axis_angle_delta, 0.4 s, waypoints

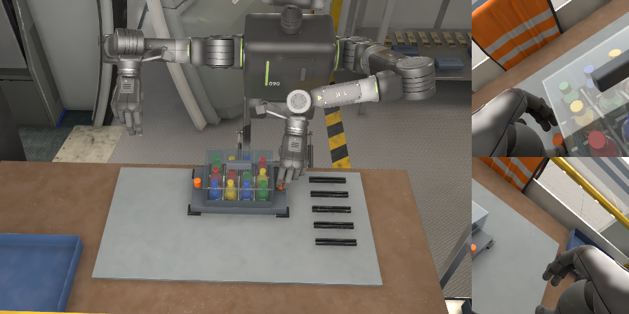R 400 -429 213, 5 1 -100, 100 0 5, 34, tips 14 22 124, 24 72 126, 6 72 126, -10 41 66, -22 39 59. L 469 -29 84, 5 -13 -99, -100 0 -5, 27, tips 15 -25 124, 24 -68 126, 7 -68 126, -10 -40 66, -21 -39 59. Base. Camera 1336 -132 1087, -69 -2 -73, -3 100 0

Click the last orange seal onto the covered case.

right position: 0.0 0.0 0.0; gripper: 3.4; thumb: 0.0 0.0 0.0; index: 0.0 0.0 0.0; middle: 0.0 0.0 0.0; ring: 0.0 0.0 -0.1; little: 0.0 0.0 -0.1
left position: -0.1 -0.1 -2.1; rotation: 0.50 0.80 -0.32 0.1; gripper: 2.7; thumb: 0.0 0.0 0.0; index: 0.0 0.0 0.0; middle: 0.0 0.0 0.0; ring: 0.0 0.0 0.0; little: 0.0 0.0 0.0
base: 0.0 0.0 0.0
